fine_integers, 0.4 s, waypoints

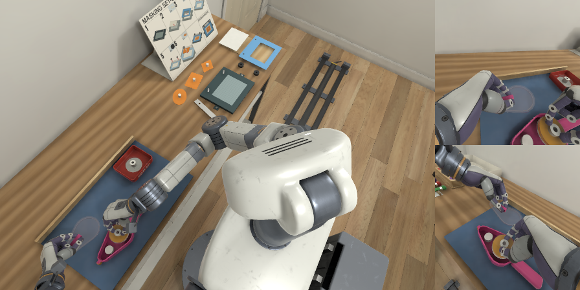R 412 145 870, -14 38 -91, 94 35 1, 8, tips 16 30 124, 16 63 126, 7 44 65, -10 42 58, -22 41 53. L 497 232 881, 1 -68 -73, -100 -1 0, 0, tips 16 -37 125, 15 -60 126, 7 -44 66, -10 -42 59, -22 -41 53. Base. Camera 120 156 1789, 18 -45 -88, -85 -52 9
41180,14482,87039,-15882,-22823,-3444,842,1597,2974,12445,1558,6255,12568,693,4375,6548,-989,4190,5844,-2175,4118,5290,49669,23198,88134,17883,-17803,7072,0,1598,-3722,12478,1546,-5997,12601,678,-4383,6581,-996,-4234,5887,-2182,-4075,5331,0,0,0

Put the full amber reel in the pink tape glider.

41052,14345,86142,-15886,-22826,-3446,0,1622,3551,12303,1596,5588,12343,689,4396,6525,-991,4186,5849,-2093,4106,5227,49669,23204,88148,17882,-17804,7074,0,1708,-4437,12270,1656,-5268,12361,674,-4387,6600,-999,-4236,5886,-2117,-4074,5253,-2,-2,-3
